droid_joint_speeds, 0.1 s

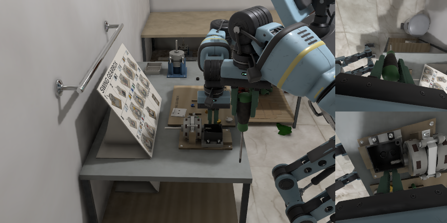R joints 129 11 -95 96 -86 85 -2, 471 18 55, 0 0 -100, 100 -6 0, 8. L joints 161 61 -92 104 116 -115 122, 437 347 301, -1 1 -100, 96 -26 -1, 33. Torso joints 289. Base. Camera 596 1053 721, 3 -86 -51, -100 -1 -3

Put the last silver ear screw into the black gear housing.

[-0.05, 0.01, -0.04, 0.02, -0.05, -0.04, 0.01, 1.00, 0.00, 0.00, 0.00, 0.00, 0.00, 0.00, 0.00, 1.00, 0.000, 0.000, 0.000, 0.00]
